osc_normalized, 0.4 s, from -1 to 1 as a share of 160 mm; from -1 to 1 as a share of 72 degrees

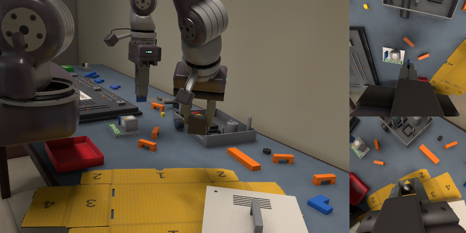R 368 -213 138, 29 37 -88, 78 -63 -1, 36. L 348 34 137, 0 0 -100, -11 -99 0, 5. Base. Camera -22 -776 360, 48 82 -31, 87 -49 6

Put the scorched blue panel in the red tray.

[-0.004, -0.002, 0.001, 0.000, 0.000, 0.000, 0.44, -0.003, -0.002, 0.001, 0.000, 0.000, 0.000, 0.99, -0.691, -0.094, 0.002]
